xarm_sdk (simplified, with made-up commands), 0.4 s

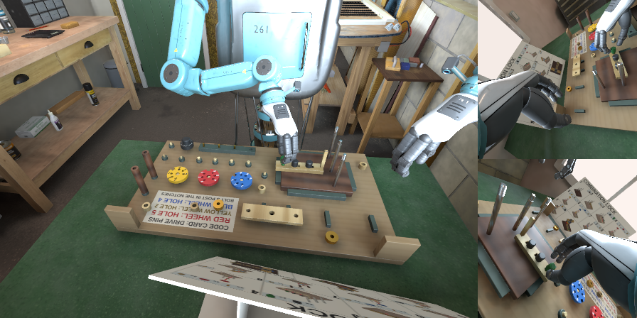R 424 47 883, 11 5 -99, 94 33 12, 25, tips 15 27 124, 24 67 125, 6 67 125. L 546 278 987, 0 0 -100, -57 82 0, 42, tips 15 -18 125, 24 -75 126, 6 -75 125. Base. Camera 925 5 1306, -74 -12 -66, -14 99 -3
right.set_servo_cartesian([424.0, 47.2, 882.8, 173.1, -0.8, 109.5])
right.set_gripper_position(222)
right.move_thumb(14.5, 27.1, 124.0)
right.move_index(24.1, 66.8, 124.8)
right.move_middle(6.2, 67.5, 125.1)
left.set_servo_cartesian([546.3, 277.6, 986.6, 180.0, 0.0, -145.5])
left.set_gripper_position(368)
left.move_thumb(15.0, -18.4, 124.5)
left.move_index(24.0, -75.0, 125.5)
left.move_middle(6.2, -75.0, 125.3)
base.move(0.0, 0.0, 0.0)

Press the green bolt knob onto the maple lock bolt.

right.set_servo_cartesian([445.1, 54.1, 888.7, 179.5, 0.0, 109.5])
right.set_gripper_position(225)
right.move_thumb(14.6, 26.8, 124.1)
right.move_index(24.1, 66.8, 124.7)
right.move_middle(6.1, 68.3, 125.0)
left.set_servo_cartesian([546.3, 277.7, 986.5, 180.0, -0.1, -145.5])
left.set_gripper_position(372)
left.move_thumb(15.1, -18.0, 124.7)
left.move_index(24.2, -74.8, 125.7)
left.move_middle(6.2, -75.5, 125.7)
base.move(-0.1, -0.2, 0.0)
